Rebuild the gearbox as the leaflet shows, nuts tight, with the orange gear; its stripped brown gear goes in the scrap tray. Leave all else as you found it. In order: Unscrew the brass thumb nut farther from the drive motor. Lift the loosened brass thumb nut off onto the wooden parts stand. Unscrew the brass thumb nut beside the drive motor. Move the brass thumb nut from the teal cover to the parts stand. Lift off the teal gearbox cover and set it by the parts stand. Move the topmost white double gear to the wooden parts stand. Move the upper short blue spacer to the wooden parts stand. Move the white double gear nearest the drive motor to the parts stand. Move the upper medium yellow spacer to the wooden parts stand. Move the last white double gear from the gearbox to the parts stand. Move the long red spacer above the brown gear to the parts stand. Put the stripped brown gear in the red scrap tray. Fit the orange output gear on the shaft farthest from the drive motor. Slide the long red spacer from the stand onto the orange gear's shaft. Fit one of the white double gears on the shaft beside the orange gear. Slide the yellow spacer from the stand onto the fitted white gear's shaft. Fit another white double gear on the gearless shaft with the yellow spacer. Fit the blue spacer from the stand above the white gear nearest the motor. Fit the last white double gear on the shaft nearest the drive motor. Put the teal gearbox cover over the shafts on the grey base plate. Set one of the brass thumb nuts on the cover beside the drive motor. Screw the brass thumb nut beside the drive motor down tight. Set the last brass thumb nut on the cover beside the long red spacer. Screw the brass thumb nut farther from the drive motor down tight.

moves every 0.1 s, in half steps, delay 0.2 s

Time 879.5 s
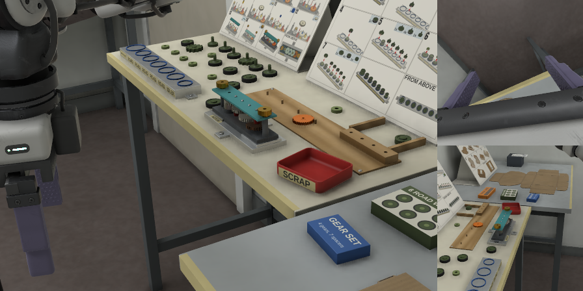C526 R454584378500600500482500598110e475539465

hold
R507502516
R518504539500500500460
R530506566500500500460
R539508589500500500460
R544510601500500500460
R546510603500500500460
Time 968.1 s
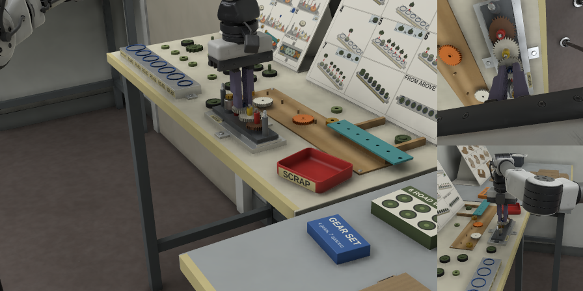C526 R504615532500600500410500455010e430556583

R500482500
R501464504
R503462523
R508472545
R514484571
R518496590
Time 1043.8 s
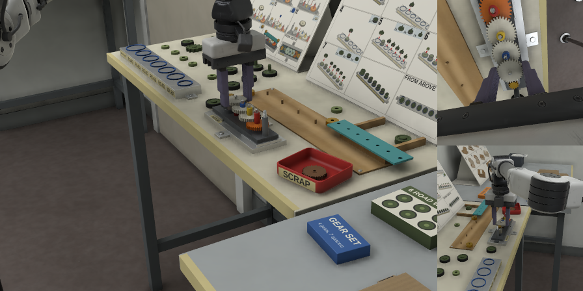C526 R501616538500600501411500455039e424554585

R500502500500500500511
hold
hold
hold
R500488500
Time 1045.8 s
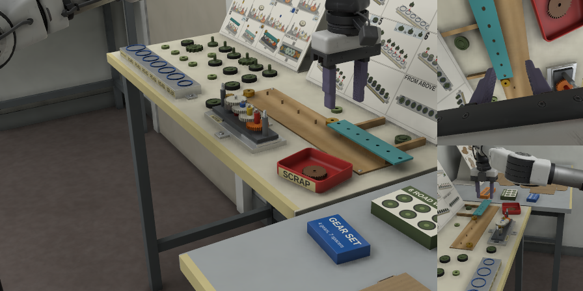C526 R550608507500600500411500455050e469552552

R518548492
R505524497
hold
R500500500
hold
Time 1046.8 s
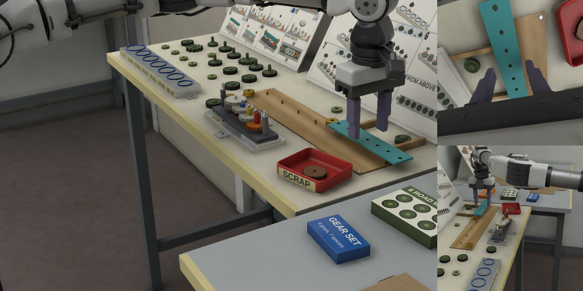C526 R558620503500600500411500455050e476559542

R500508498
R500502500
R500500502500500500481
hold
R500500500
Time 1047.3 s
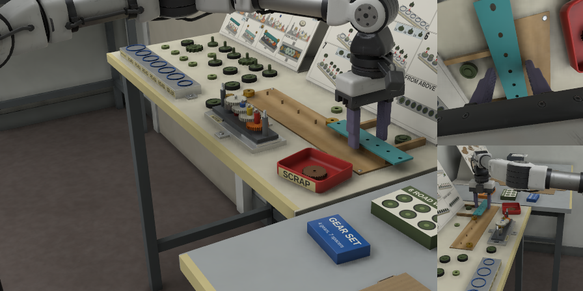C526 R558624503500600500411500455050e476561542

hold
hold
hold
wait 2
R500474500
R495444503
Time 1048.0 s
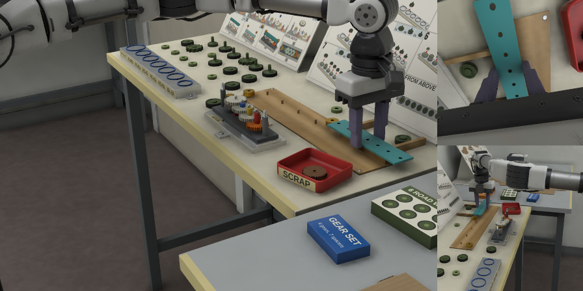C526 R558624503500600500411500455039e476561542

R479420511
R458416523
R432440537
R411472547500500502500
R401494553
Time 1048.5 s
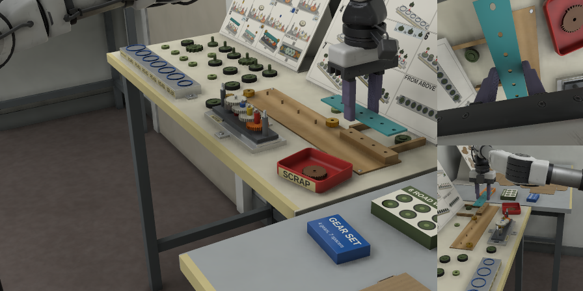C526 R553609505501600500411501455039e473553547

R399500553
R399502553e417504575
R399500554e412500568
R399502554e407500563
R402500551
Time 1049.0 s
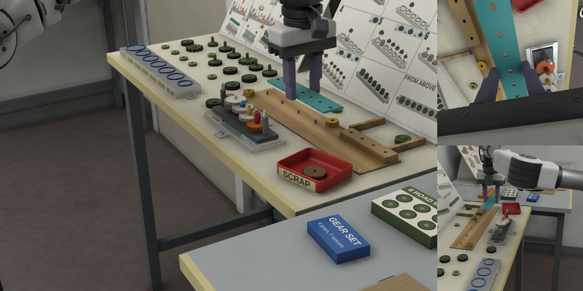C526 R528606519501600500411501455039e453549569

R418506543
R437512533
R465510519
hold
hold
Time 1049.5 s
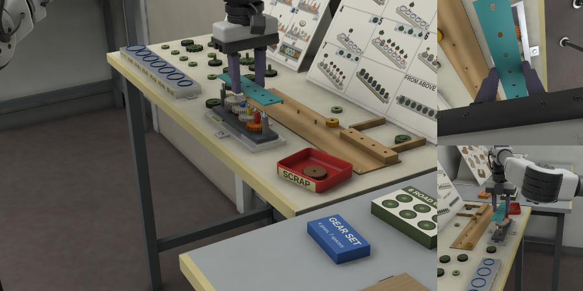C526 R506607531500600500411500455039e431550582

hold
R500508500
R500516500
R500520500
R500518500
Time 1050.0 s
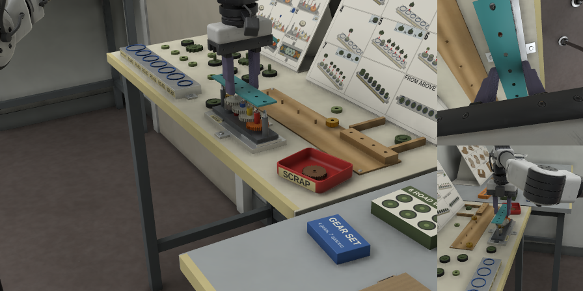C526 R504608532500600500411500455039e429550582

R500514500
R500510500
R500508500
R500508500
R500510500
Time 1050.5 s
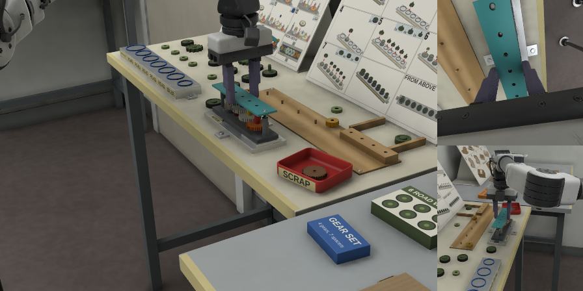C526 R504612532500600500411500455039e429552583

R500510500
hold
hold
R500502500500500500510
hold
hold
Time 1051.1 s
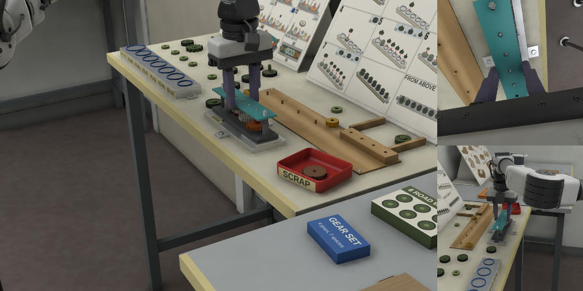C526 R504614532500600500411500455039e430553583

hold
R500496500
R501478504
R501460515500500500485
R504462546
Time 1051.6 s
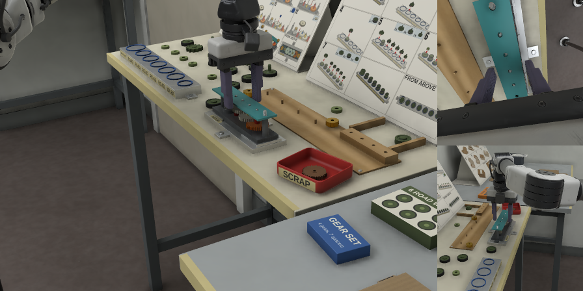C526 R504614532500600500411500455049e430553583

R509476578
R510490599
R509496603
R509500603
R510506599
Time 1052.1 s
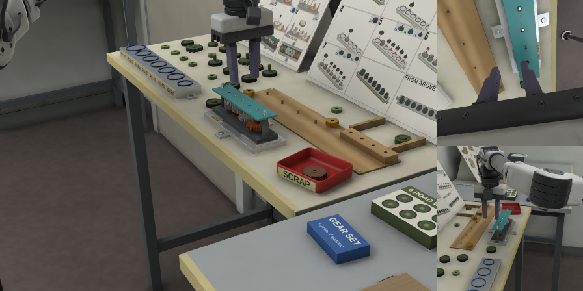C526 R506607549500600500411500455034e424551584

R507528592
R507548578
R505558550
R503556523
R501536506
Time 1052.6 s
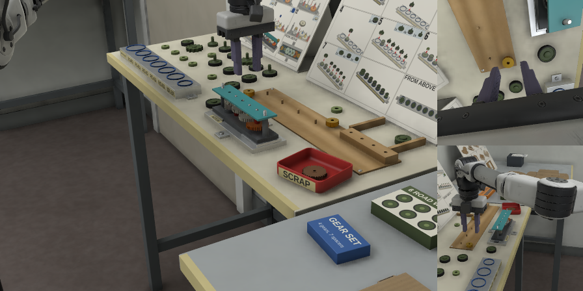C526 R508614573500600500411499455034e419555586

R500512500500500498500
hold
hold
R500514500
R500526500
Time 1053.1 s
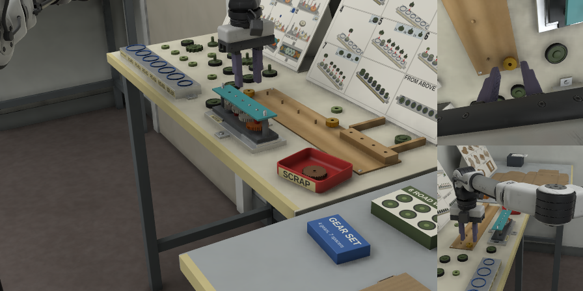C526 R508620574500600500411500455034e418559587

R500530498
R500526498
R500516500
R500506500
hold
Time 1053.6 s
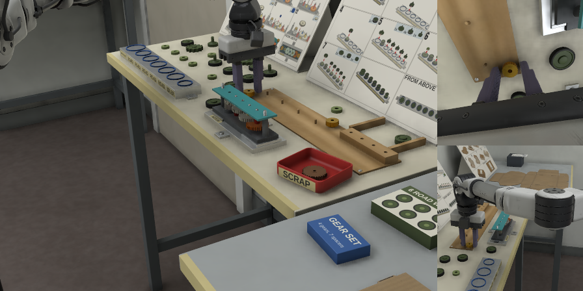C526 R508626574500600500411500455034e419561587

R500500500500500500480
hold
hold
hold
hold
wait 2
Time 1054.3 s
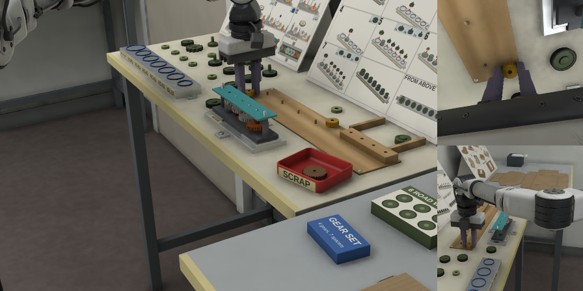C526 R508626574500600500411500455024e419562587

hold
R500476500500490500500
R500448500500478500500
R495420495500456500500
R489408485500434502500
R476416464500422502500
R463436440500420500500
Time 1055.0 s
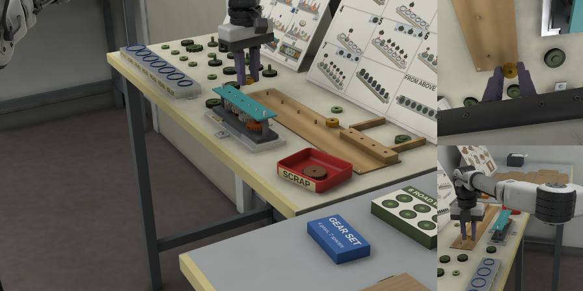C526 R508617574501600500419500441023e418556587

R448466422500418500500
R445490417498420501500e469478501
R451506429498432501500
R464512444498448501500
R480508471500472500500
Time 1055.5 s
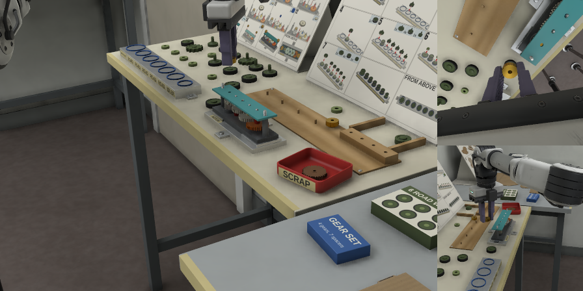C526 R497603558500600501479501402023e411545586

R494504490500490500500
hold
hold
R506506499500498500500
R512512501500494500500
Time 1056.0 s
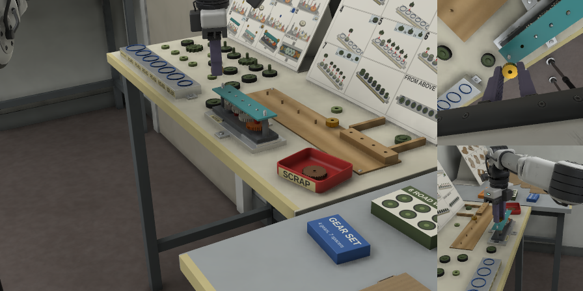C526 R492604551500600500504500400023e409543586

R512518501500494500500
R508520500500496500500
R502520499
R500518500
R500514500
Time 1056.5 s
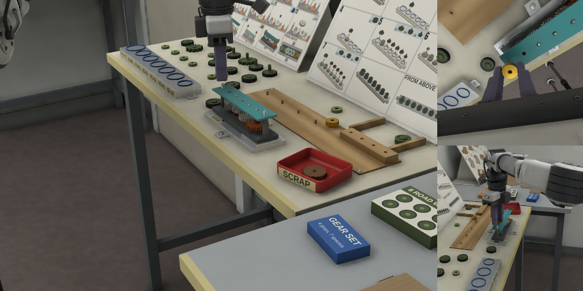C526 R495608551500600500507500400023e412545586

R502510500
R502506500
hold
hold
R500504500500542500500
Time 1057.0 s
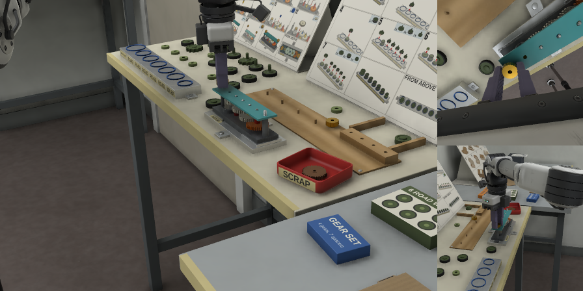C526 R495611551500600500508500400023e412546586

R500504500500586500500
R502504500500604500500
R502504500500606500500
R502504500500606500500
R500502500500606500500
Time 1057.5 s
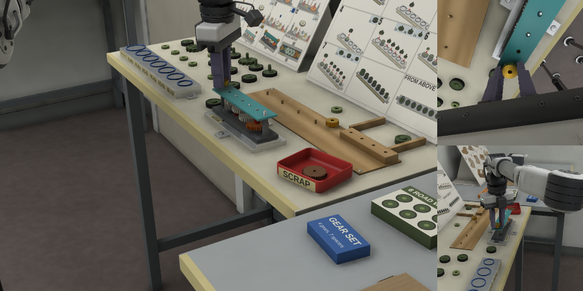C526 R495611551500600500452500412023e412549587

R500502500500606500500
R500502500500606500500
R500502500500606500500
R500502500500606500500
R500502500500606500500
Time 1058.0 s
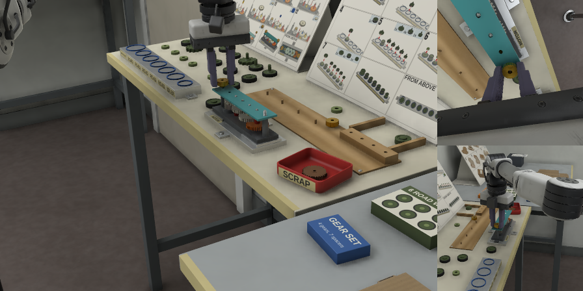C526 R495611551500600500401500489023e412553588

R500502500500606498500
R500502500500606498500
R500502500500606500500
R500502500500604500500
R500502500500604500500e500518502
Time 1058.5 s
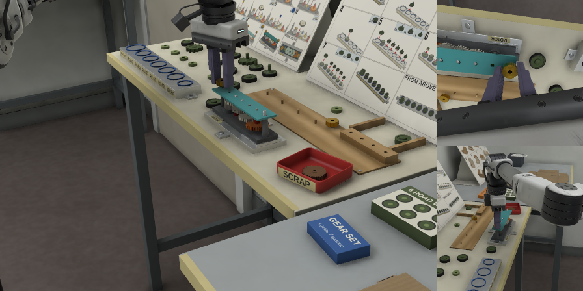C526 R495611551500600500435500576023e412557588

R500502500500606498500
R500502500500598498500
R500502500500562500500
R500502502500524500500
hold
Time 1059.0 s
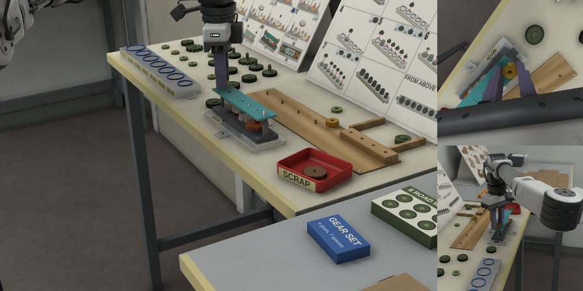C526 R495611551500600500519500598023e413560588

hold
R500502500500498500511
hold
hold
R500502502500490500500
R500500502500452500500
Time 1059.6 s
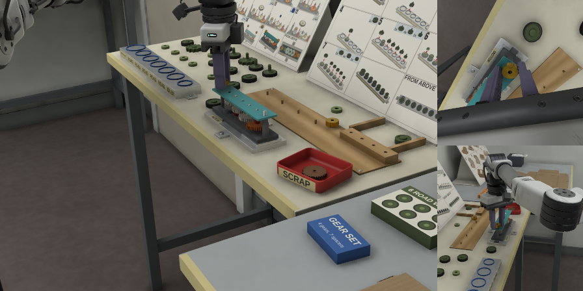C526 R495611551500600500523500597034e413561588

R500498500500412500500
R500500500500394500500
R500500500498390500500
R500500500498388500500e498494500
R500500500500388500500
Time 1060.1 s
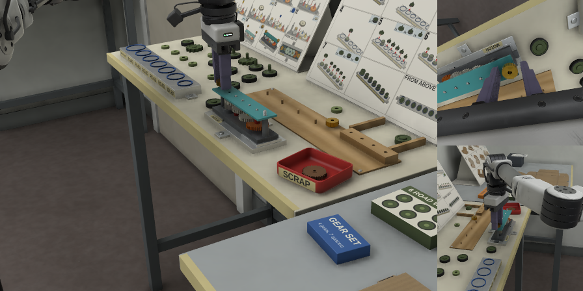C526 R495611551500600500462500592034e413559588

R500500498500390500500
R500500500500390500500
R500500500500390502500
R500500500500388502500
R500500500500388500500
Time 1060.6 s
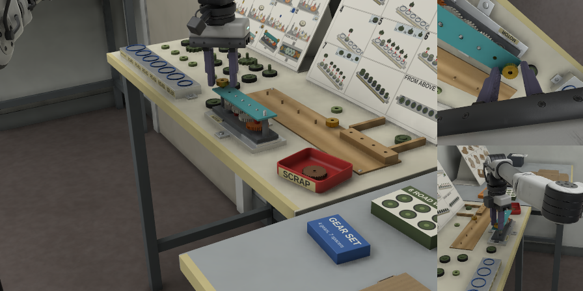C526 R495611551500600500401500516034e412556588

R500500500500390500500
R500500500500390500500e496488499
R500500500500390500500
R500500500500390500500
R500498500500388500500
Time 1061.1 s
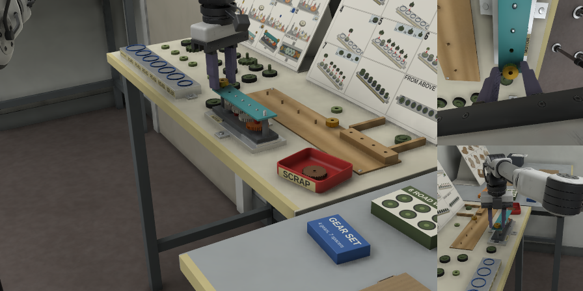C526 R495611551500600500435500424034e412551587

R500500500500388500500
R500500500500390500500
R500500500500390500500
R500500500500390500500
R500500500500390500500e499482496
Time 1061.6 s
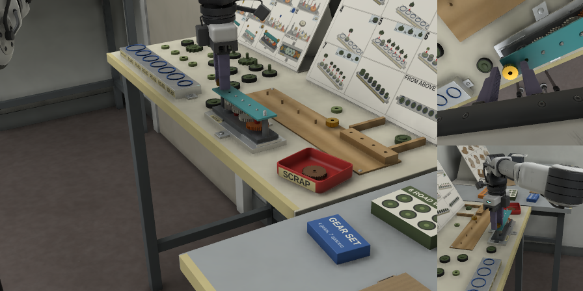C526 R495611551500600500530500404034e412545586

R498500500500390500500
R500500500500388500500
R500500500500388500500
R500500498500390500500e500492498
R500500500500390500500e497508503
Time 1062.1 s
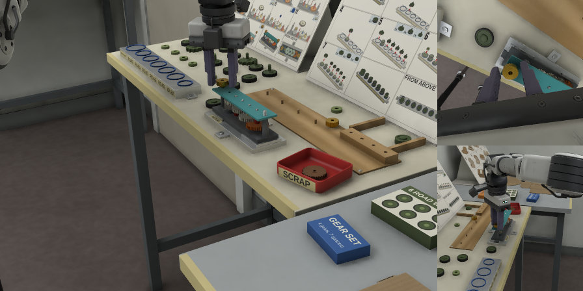C526 R495611551500600500597500475034e412539584

R500500500498388500500
R500500500498396501480
R500498500500434502500
R500500500500474500500
R500500500500494500500
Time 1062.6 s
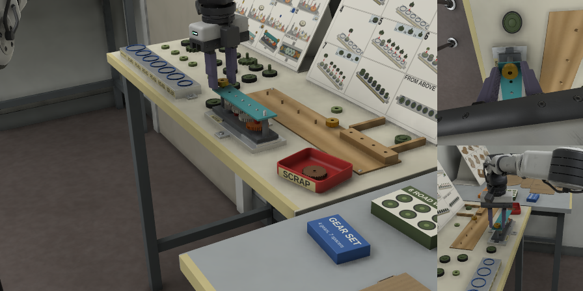C526 R495611551500600500576500565034e412536583

R500500500500506500500
R500500500500544500500
R500500500500586500500
R500500500500608500500e499534512
R500500500500612498500
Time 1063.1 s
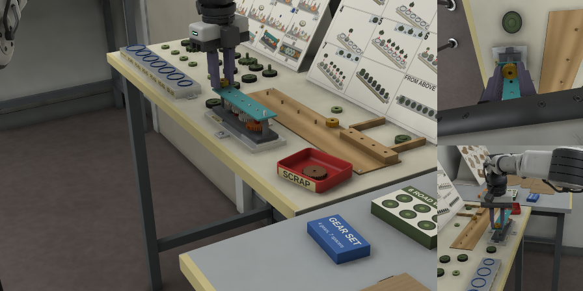C526 R495611551500600500585500552023e412536583

R500500500500612498500
R500500500500612498500
R500500500500610500500
R502500500500610500500
R500500500500612498500
